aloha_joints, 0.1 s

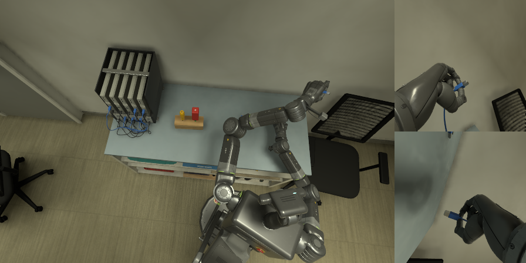R joints 64 -1 -63 77 -14 -51 -12, 679 107 111, 90 -29 -32, 34 93 12, 0, tips 18 36 106, 20 52 108, 6 45 63, -10 42 56, -22 42 51. L joints 106 23 -50 84 37 -66 64, 671 66 503, 65 -45 -61, -73 -17 -66, 1, tips 18 -35 106, 19 -56 108, 7 -45 63, -10 -43 56, -22 -42 51. Torso joints 195. Base. Camera -91 288 1354, 30 19 -93, 54 -84 1
[1.843, 0.399, -0.865, 1.462, 0.642, -1.159, 1.109, 0.01, 0.018, -0.035, 0.106, 0.019, -0.056, 0.108, 0.007, -0.045, 0.063, -0.010, -0.043, 0.056, -0.022, -0.042, 0.051, 1.122, -0.023, -1.093, 1.347, -0.237, -0.893, -0.214, 0.00, 0.018, 0.036, 0.106, 0.020, 0.052, 0.108, 0.006, 0.045, 0.063, -0.010, 0.042, 0.056, -0.022, 0.042, 0.051, 0.195, 0.000, 0.000, 0.000]

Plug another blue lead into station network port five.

[1.721, 0.525, -0.830, 1.607, 0.680, -1.149, 1.159, 0.00, 0.020, -0.047, 0.100, 0.021, -0.045, 0.101, 0.007, -0.045, 0.063, -0.010, -0.043, 0.055, -0.021, -0.042, 0.051, 1.166, -0.026, -1.024, 1.433, 0.024, -1.085, -0.239, 0.00, 0.020, 0.047, 0.100, 0.021, 0.041, 0.100, 0.006, 0.045, 0.062, -0.010, 0.042, 0.056, -0.021, 0.041, 0.051, 0.195, 0.000, 0.000, 0.000]
